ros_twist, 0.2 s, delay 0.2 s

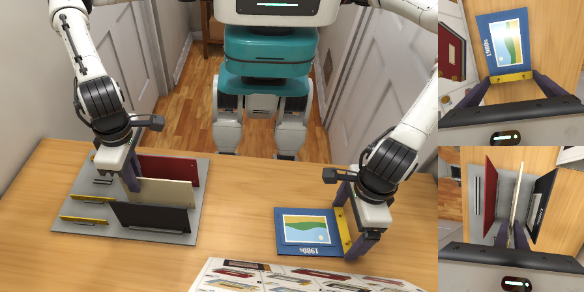R 531 -311 102, 0 0 -100, 100 -3 0, 15. L 570 180 25, 0 0 -100, -100 -4 0, 119. Base. Camera 902 -75 686, -65 -7 -76, -8 100 -2

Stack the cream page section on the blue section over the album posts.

right_twist: {linear: {x: 0.000, y: 0.000, z: 0.000}, angular: {x: 0.00, y: 0.00, z: 0.00}}
right_gripper: {position: 0.000}
left_twist: {linear: {x: 0.000, y: 0.000, z: -0.003}, angular: {x: 0.00, y: 0.00, z: 0.00}}
left_gripper: {position: 0.111}
cmd_vel: {linear: {x: 0.000, y: 0.000}, angular: {z: 0.00}}
